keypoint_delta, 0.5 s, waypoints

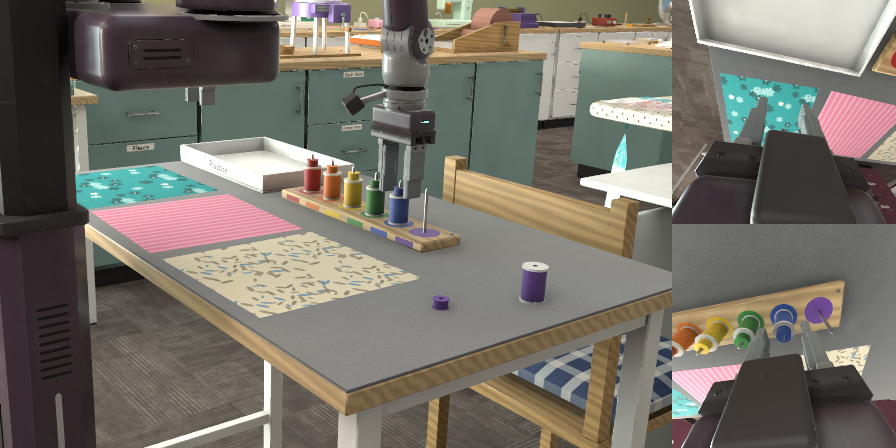R 108 303 1278, 0 100 0, 59 0 -81, 46. L -251 219 1610, 0 100 0, 59 0 -80, 46. Base. Camera 378, 1 28 96, 100 -3 0

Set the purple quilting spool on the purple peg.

R500485499 L500500500500500500500500500
